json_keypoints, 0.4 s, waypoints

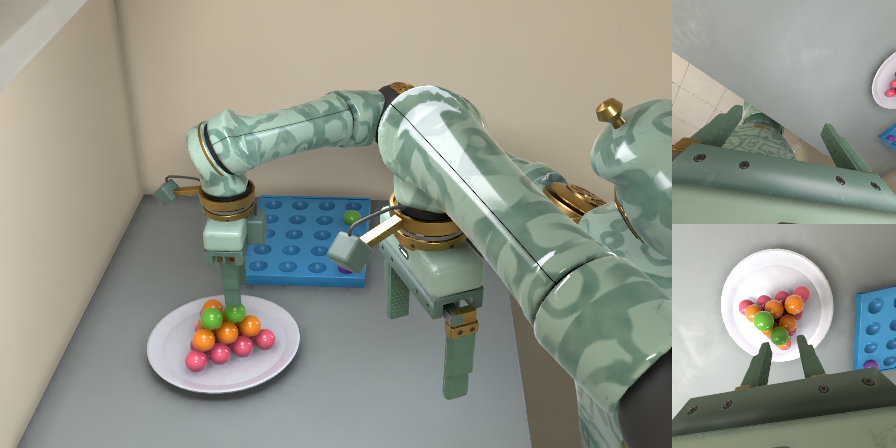R 492 -453 106, 0 -1 -100, -42 -91 1, 36. L 407 -65 282, 0 0 -100, 0 -100 0, 110. Base. Camera 704 502 813, -30 -79 -53, -93 36 -1
{"right": {"points": [492.4, -451.8, 225.9, 504.1, -427.4, 105.7, 480.8, -478.3, 106.2]}, "left": {"points": [407.4, -65.4, 401.8, 407.2, -130.4, 281.8, 407.2, -0.4, 281.8]}, "base": [0.0, 0.0, 0.000]}

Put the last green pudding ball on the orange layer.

{"right": {"points": [430.8, -505.7, 242.0, 442.2, -481.2, 121.8, 418.9, -532.1, 122.2]}, "left": {"points": [406.8, -65.7, 401.9, 406.8, -130.7, 281.9, 406.7, -0.7, 281.9]}}
